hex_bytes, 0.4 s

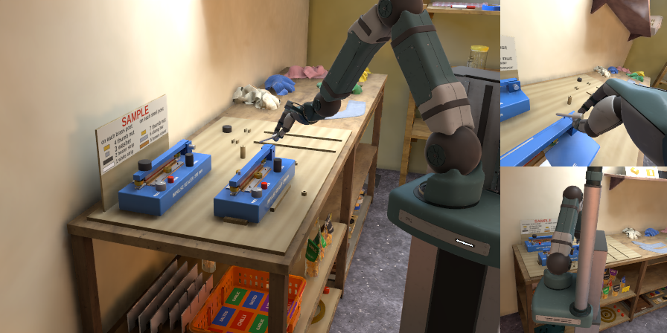R 87 539 1614, -53 83 16, -4 -21 98, 4, tips 15 33 124, 16 59 126, 6 45 63. Base. Camera 701, 0 37 93, 100 -1 0

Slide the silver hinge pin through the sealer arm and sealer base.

69B81579476B9D3ADAFFF8008008007FE7F07FB800800800800800800
